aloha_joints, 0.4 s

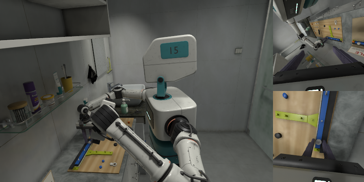R joints 87 40 -94 77 -91 84 -39, 549 -266 42, -1 0 -100, 97 -25 0, 36. L joints 107 76 -70 110 144 -72 28, 382 168 425, 16 -86 -48, 38 51 -77, 128. Torso joints 376. Base. Camera 296 804 765, -11 -94 -33, -99 13 -7
[1.866, 1.321, -1.215, 1.916, 2.516, -1.254, 0.489, 1.00, 1.511, 0.704, -1.637, 1.338, -1.590, 1.465, -0.680, 0.28, 0.376, 0.000, 0.000, 0.000]

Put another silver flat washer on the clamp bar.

[1.866, 1.321, -1.215, 1.916, 2.516, -1.254, 0.489, 1.00, 1.565, 0.719, -1.613, 1.361, -1.565, 1.530, -0.673, 0.28, 0.376, 0.000, 0.000, 0.000]
